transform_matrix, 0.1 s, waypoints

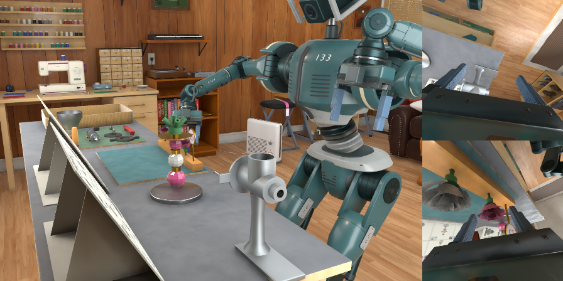R 343 -390 90, 37 52 -77, -82 57 -1, 72. L 289 329 289, 20 0 -98, 0 100 0, 110. Base. Camera 1013 921 467, -50 -83 -25, -86 51 0
right matrix: -0.435 -0.821 0.369 0.343 -0.633 0.570 0.524 -0.390 -0.641 -0.006 -0.768 0.090; gripper: 0.072
left matrix: -0.980 0.002 0.201 0.289 0.002 1.000 0.000 0.329 -0.201 0.000 -0.980 0.289; gripper: 0.110
base: 0.000 0.000 0.000

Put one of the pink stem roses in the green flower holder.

right matrix: -0.441 -0.815 0.376 0.344 -0.629 0.579 0.518 -0.389 -0.641 -0.008 -0.768 0.082
left matrix: -0.980 0.001 0.201 0.289 0.001 1.000 0.000 0.329 -0.201 0.000 -0.980 0.288
